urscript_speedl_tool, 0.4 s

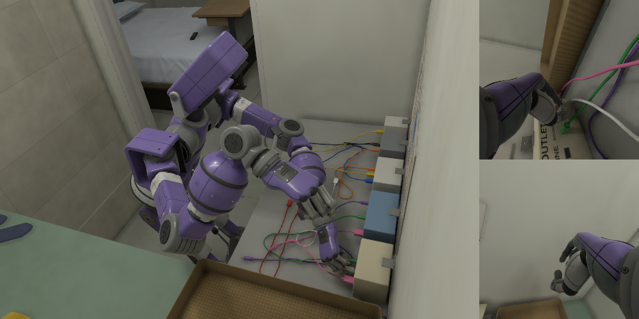R 83 567 505, 40 89 -23, 55 -43 -72, 10, tips 17 29 107, 18 65 108, 7 43 74, -10 41 66. L 172 958 641, 60 75 -28, 36 6 93, 3, tips 14 -34 124, 18 -58 125, 7 -45 63, -10 -43 56. Base. Camera 1015, -9 62 78, 99 15 0

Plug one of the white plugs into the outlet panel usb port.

speedl(in_tool([0.000, 0.000, 0.000, 0.00, 0.00, 0.00]), a=5) # right
rq_move(228) # right
set_thumb([0.000, 0.000, 0.000]) # right
set_index([0.000, 0.000, 0.000]) # right
set_middle([0.000, 0.000, 0.000]) # right
set_ring([0.000, 0.000, 0.000]) # right
speedl(in_tool([-0.014, 0.004, 0.012, 0.01, 0.01, 0.00]), a=5) # left
rq_move(255) # left
set_thumb([0.000, -0.003, -0.003]) # left
set_index([0.001, 0.003, -0.002]) # left
set_middle([0.000, 0.000, 0.000]) # left
set_ring([0.000, 0.000, 0.000]) # left
set_base([0.000, 0.000, 0.000])
